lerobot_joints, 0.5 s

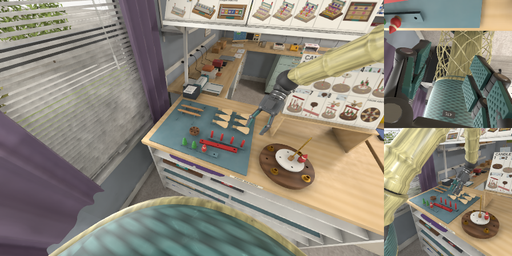R joints 136 12 21 99 1 -74 39, 634 -78 214, -58 26 -77, -41 -91 0, 55. Torso joints 671. Camera 125 30 660, 64 26 -72, 38 -93 0
{"j1.pos": 136.3, "j2.pos": 12.1, "j3.pos": 21.4, "j4.pos": 99.3, "j5.pos": 0.6, "j6.pos": -73.6, "j7.pos": 39.0, "grip.pos": 49, "t1.pos": 670.5}

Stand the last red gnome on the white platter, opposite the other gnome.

{"j1.pos": 130.8, "j2.pos": 2.9, "j3.pos": 28.8, "j4.pos": 97.7, "j5.pos": -1.0, "j6.pos": -71.4, "j7.pos": 37.0, "grip.pos": 49, "t1.pos": 670.6}
